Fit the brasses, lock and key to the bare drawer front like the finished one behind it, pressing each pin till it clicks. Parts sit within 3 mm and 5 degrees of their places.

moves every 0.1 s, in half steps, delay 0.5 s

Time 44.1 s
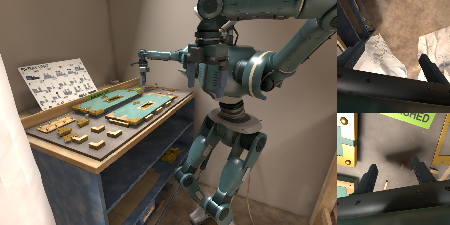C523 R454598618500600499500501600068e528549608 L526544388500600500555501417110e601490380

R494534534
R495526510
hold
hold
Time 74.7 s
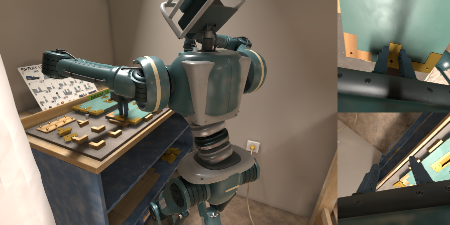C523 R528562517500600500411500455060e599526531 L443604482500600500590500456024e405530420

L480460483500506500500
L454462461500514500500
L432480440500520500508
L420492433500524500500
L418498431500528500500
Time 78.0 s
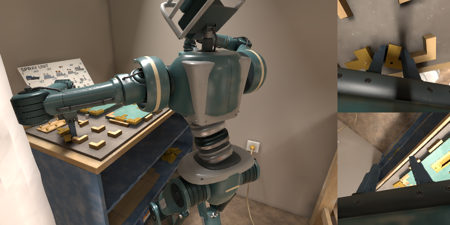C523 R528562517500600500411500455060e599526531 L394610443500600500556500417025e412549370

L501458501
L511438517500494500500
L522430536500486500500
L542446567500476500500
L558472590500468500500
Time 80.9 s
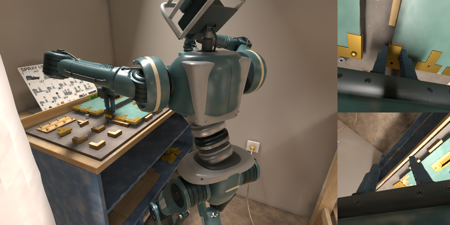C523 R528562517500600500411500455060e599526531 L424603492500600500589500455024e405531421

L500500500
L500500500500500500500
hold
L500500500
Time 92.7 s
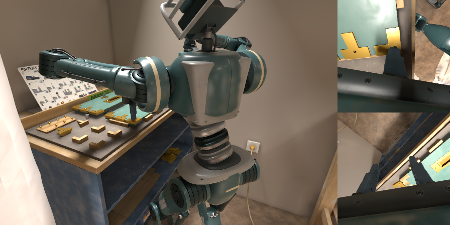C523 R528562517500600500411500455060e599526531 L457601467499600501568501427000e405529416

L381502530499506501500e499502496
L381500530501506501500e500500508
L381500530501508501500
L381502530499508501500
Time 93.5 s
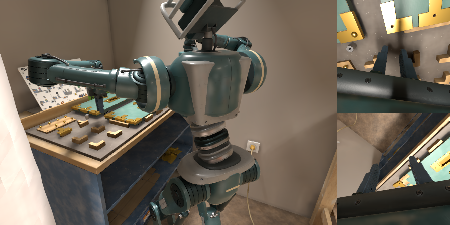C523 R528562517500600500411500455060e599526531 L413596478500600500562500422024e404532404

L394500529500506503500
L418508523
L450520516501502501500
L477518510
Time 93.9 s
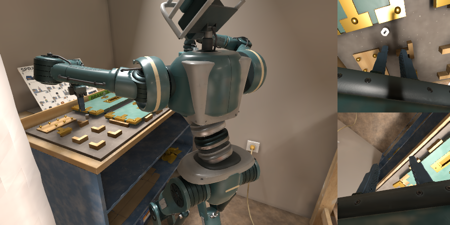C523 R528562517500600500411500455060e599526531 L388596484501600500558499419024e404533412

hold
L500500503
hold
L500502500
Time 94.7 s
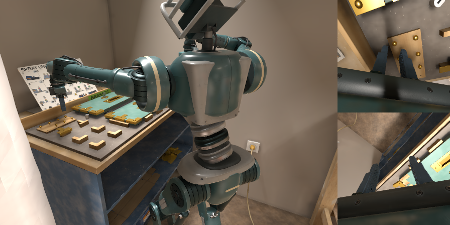C523 R528562517500600500411500455060e599526531 L363599491500600500555500416024e407537430

L500524500
L500518500
L500510500
L500506500
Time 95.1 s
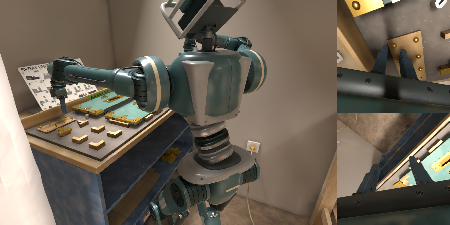C523 R528562517500600500411500455060e599526531 L364602491500600500555500416024e406538430

hold
hold
L500500500500500500476
hold
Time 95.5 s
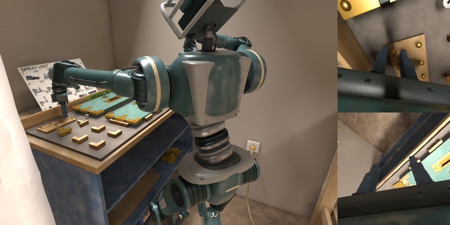C523 R528562517500600500411500455060e599526531 L364608491500600500554500416024e406541430

hold
hold
hold
hold
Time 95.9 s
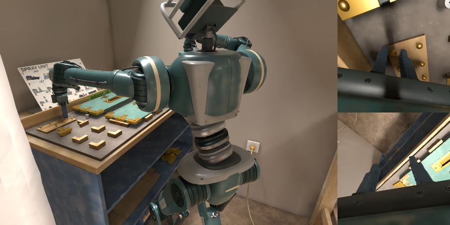C523 R528562517500600500411500455060e599526531 L364609491500600500554500416024e406541430

L500480500
L506458500e499474496
L533438494500504500500
L566432489500508500500
L594450482500512500500
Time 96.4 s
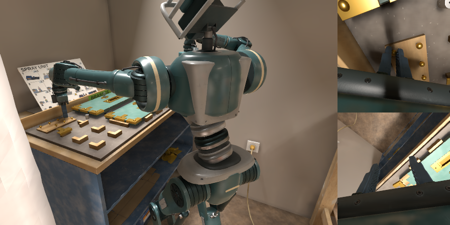C523 R528562517500600500411500455060e599526531 L364609491500600500554500416011e406541430

L611474480499514499500
L621492479499516499500
L623498480500516497500
L624500479500516497500e499496466
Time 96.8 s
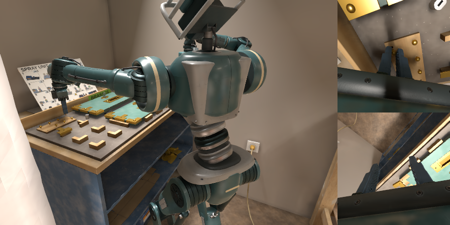C523 R528562517500600500411500455060e599526531 L366601491500600500553500415011e406536427

L623502477500516497500e501492477
L621502479500516497500
L621500479499516499500
L624500479499516499500
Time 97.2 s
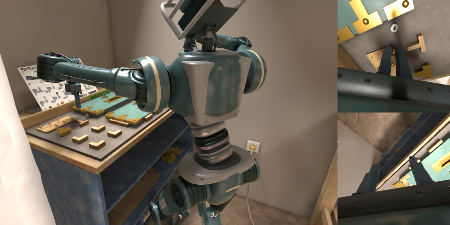C523 R528562517500600500411500455060e599526531 L388594486499600500545501410011e404532413

L618504481500514497500
L589520484500510497500
L556534490499506499500
L527526494
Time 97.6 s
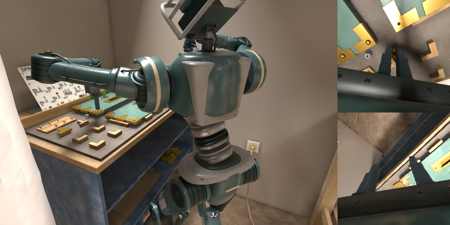C523 R528562517500600500411500455060e599526531 L414594482499600501534501406011e404531407

L510510499
hold
hold
L500504503
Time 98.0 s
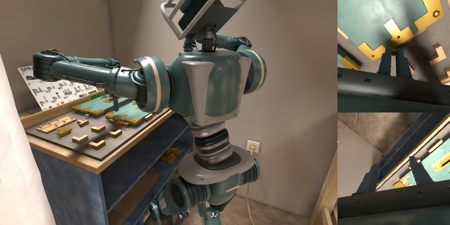C523 R528562517500600500411500455060e599526531 L437595477499600501524501403011e404530410

L501508501
L501510501e500496503
L500508500
L499506501
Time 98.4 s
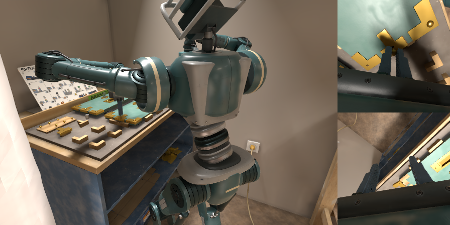C523 R528562517500600500411500455060e599526531 L441599477500600500523500403011e404530412

L500508500
L500508500
L500508500
hold
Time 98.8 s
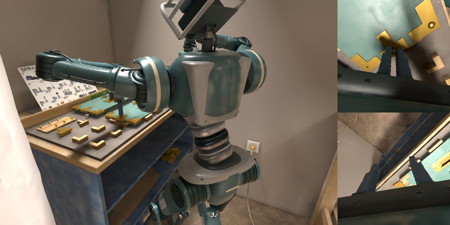C523 R528562517500600500411500455060e599526531 L441600477500600500523500403011e404530413

hold
hold
L499508499
L499512499
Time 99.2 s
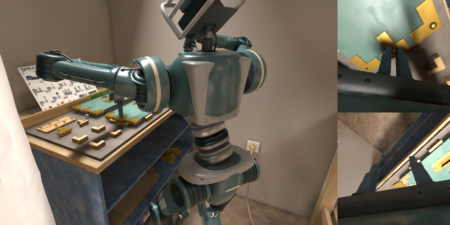C523 R528562517500600500411500455060e599526531 L441601477500600500523500403011e404531413

L499514499
L499512499500502500510
L500508497500500500506
hold
L500500500
L500498500
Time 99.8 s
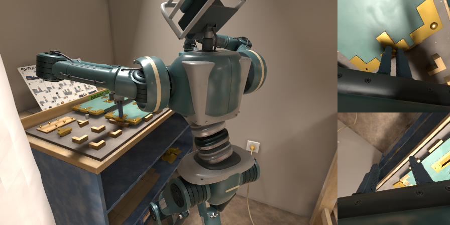C523 R528562517500600500411500455060e599526531 L441602477500600500523500403011e404531413

L499488501
L500476503
L501476501
L500486500
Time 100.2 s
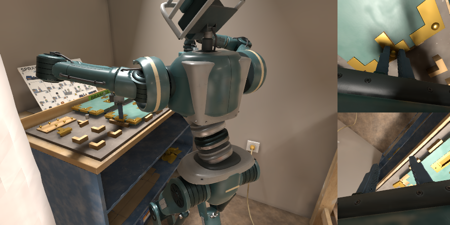C523 R528562517500600500411500455060e599526531 L441604477500600500523500403017e404532413

L500494500
hold
hold
L500500500500500500483
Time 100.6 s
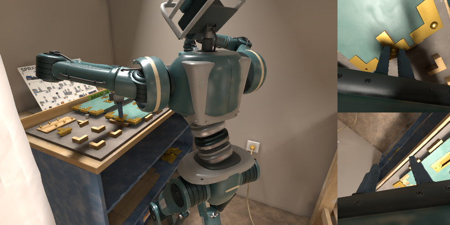C523 R528562517500600500411500455060e599526531 L441601477500600500523500403017e404531413

hold
hold
hold
L500502500
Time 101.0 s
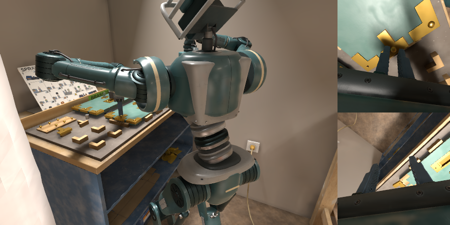C523 R528562517500600500411500455060e599526531 L441599477500600500523500403017e404530413

L500508500
L500514500
L499518499
L499518499
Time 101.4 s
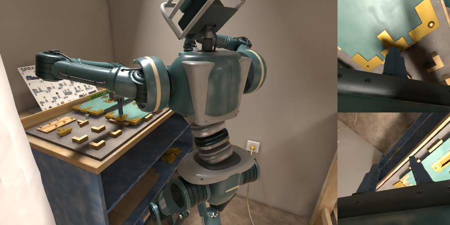C523 R528562517500600500411500455060e599526531 L441599477500600500523500403000e404530413

L499526496
L497530494
hold
L497522494
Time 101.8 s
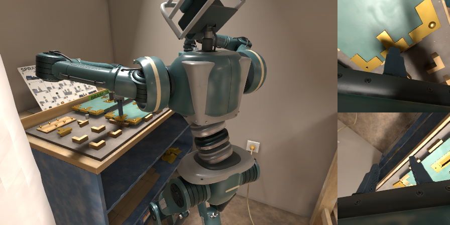C523 R528562517500600500411500455060e599526531 L441601477500600500523500403000e404531413

hold
hold
L497510497
L497496500
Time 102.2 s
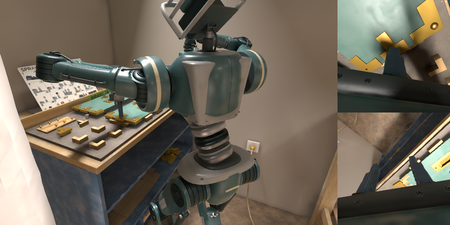C523 R528562517500600500411500455060e599526531 L441602477500600501523501403000e404532413

L482478501e501486489
L459462502500496500500
L426470502500492500500
L399486505500488500524
L385496505500486500500
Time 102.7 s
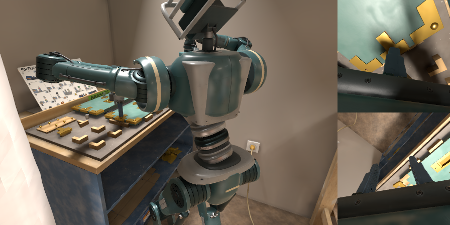C523 R528563517500600500411500455060e599526531 L441602477500600501523501403000e404532413

L382500504499486501500
L384500506499486501500
L384500506499484501500e500500503
L382502504500484503500e501494510
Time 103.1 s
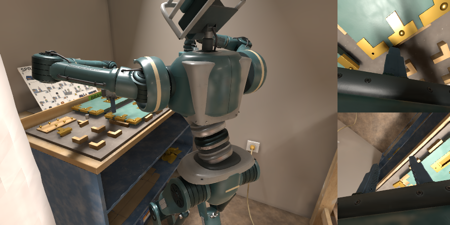C523 R528562517500600500411500455060e599526531 L429597477500600501527501404000e404531408

L384500506500484503500
L384500506500484503500
L384500506500486503500
L384500506501488501500
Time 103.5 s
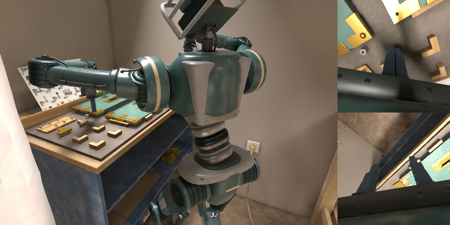C523 R528562517500600500411500455060e599526531 L404596479501600500537500407005e403533404

L391500505500488500500
L420510505499492501500
L456520505500496503500
L481516503
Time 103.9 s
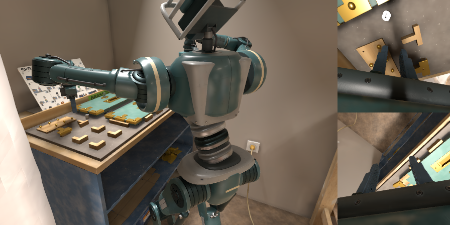C523 R528562517500600500411500455060e599526531 L376596480500600500549500413024e403533410

hold
hold
hold
L500518500
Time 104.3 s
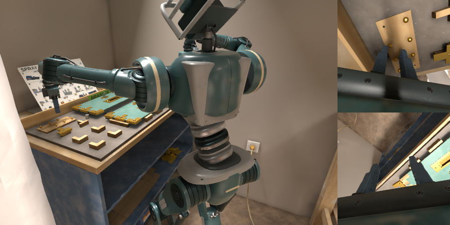C523 R528562517500600500411500455060e599526531 L360598481501600500554499416024e404535420

L499536499
L499540501
L499532501
L501522501
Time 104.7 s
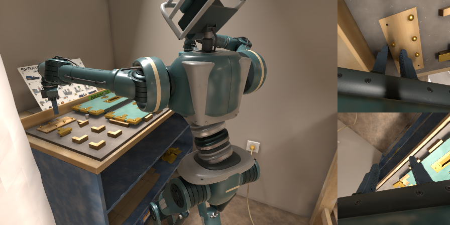C523 R528562517500600500411500455060e599526531 L359599481500600500555500416024e404536422

L501516499
L500508500
L500504500
hold
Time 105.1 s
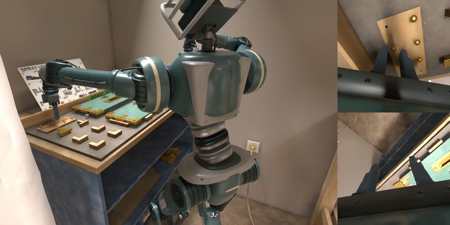C523 R528562517500600500411500455060e599526531 L358606481500600500555500416024e404539422

L500502500500500500476
hold
hold
hold
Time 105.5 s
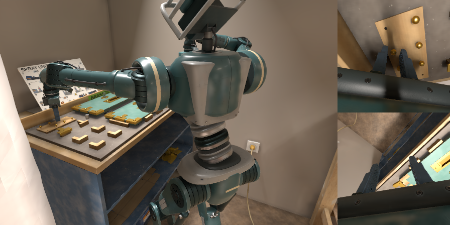C523 R528562517500600500411500455060e599526531 L359609481500600500555500416024e404540423

hold
hold
L500480500
L506458500
L532438503500502500500
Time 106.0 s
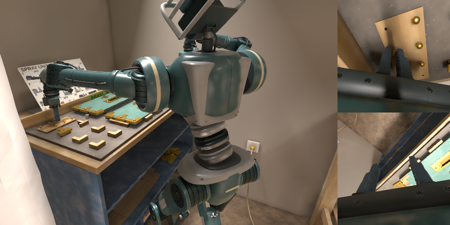C523 R528562517500600500411500455060e599526531 L358609481500600500555500416011e404541423

L562432506500506500500e498458459
L592450508500508500500
L610476508499508499500
L619494508500508497500
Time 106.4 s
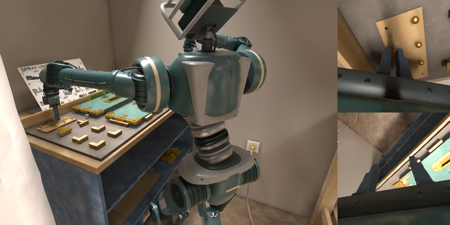C523 R528562517500600500411500455060e599526531 L359606481500600500555500416011e404540423

L620498510500510497500
L620500510500510497500
L621500511500510497500e503486500
L621502511501510499500
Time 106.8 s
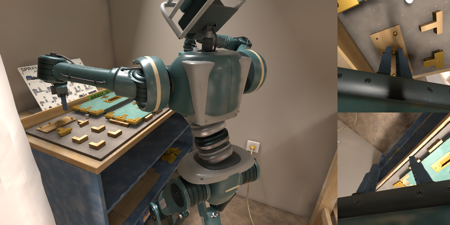C523 R528562517500600500411500455060e599526531 L373595482499600500551501414011e404533415

L616504511500508500500
L587520507499506499500
L555534504
L524526503500502497500
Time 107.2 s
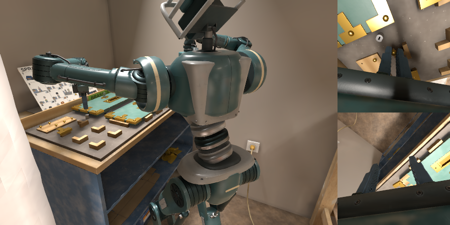C523 R528562517500600500411500455060e599526531 L399594484499600500545500411011e404532409

L507510502
L500500500
hold
hold
